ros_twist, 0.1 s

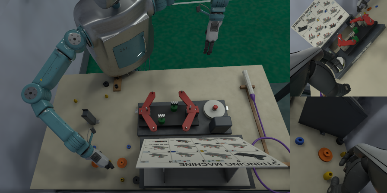R 553 -435 44, 0 0 -100, 96 27 0, 20, tips 16 23 106, 17 71 108, 6 44 74. L 427 301 264, 0 0 -100, -73 68 0, 40, tips 15 -19 124, 24 -74 125, 6 -74 125. Base. Camera 816 -279 972, -43 20 -88, 56 82 -9

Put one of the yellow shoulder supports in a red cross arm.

right_twist: {linear: {x: 0.000, y: 0.000, z: -0.081}, angular: {x: 0.00, y: 0.00, z: 0.00}}
right_gripper: {position: 0.020}
right_thumb: {thumb_x: 0.000, thumb_y: 0.000, thumb_z: 0.000}
right_index: {index_x: 0.000, index_y: -0.012, index_z: -0.001}
right_middle: {middle_x: 0.000, middle_y: 0.000, middle_z: 0.000}
left_twist: {linear: {x: 0.000, y: 0.000, z: 0.000}, angular: {x: 0.00, y: 0.00, z: 0.00}}
left_gripper: {position: 0.040}
left_thumb: {thumb_x: 0.000, thumb_y: 0.000, thumb_z: 0.000}
left_index: {index_x: 0.000, index_y: 0.000, index_z: 0.000}
left_middle: {middle_x: 0.000, middle_y: 0.000, middle_z: 0.000}
cmd_vel: {linear: {x: 0.000, y: 0.000}, angular: {z: 0.00}}
